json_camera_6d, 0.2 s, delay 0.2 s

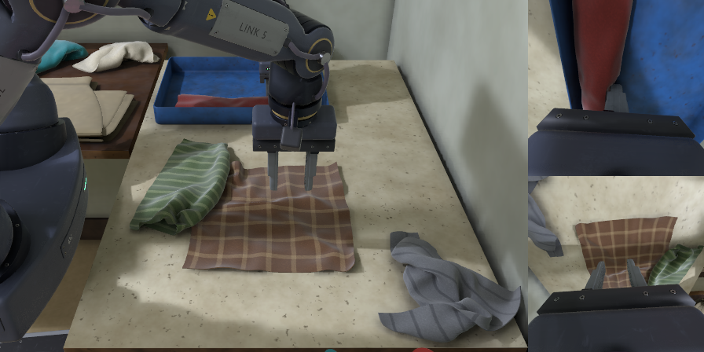R 40 7 806, 0 75 67, -100 0 0, 40. L 16 -170 1234, 3 81 59, -1 -59 81, 0. Base. Camera 611, 0 -81 -59
{"right": {"position": [0.040, 0.007, 0.806], "rotation": [-0.004, 0.666, -0.746, -1.000, -0.003, 0.002], "gripper": 0.040}, "left": {"position": [0.016, -0.170, 1.234], "rotation": [-1.000, 0.030, 0.006, -0.013, -0.592, 0.806], "gripper": 0.000}, "base": [0.000, 0.000, 0.000]}

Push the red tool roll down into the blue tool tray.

{"right": {"position": [0.040, 0.007, 0.806], "rotation": [-0.004, 0.666, -0.746, -1.000, -0.003, 0.002], "gripper": 0.040}, "left": {"position": [0.014, -0.189, 1.242], "rotation": [-0.999, 0.030, 0.018, -0.003, -0.592, 0.806], "gripper": 0.003}, "base": [0.000, 0.000, 0.000]}
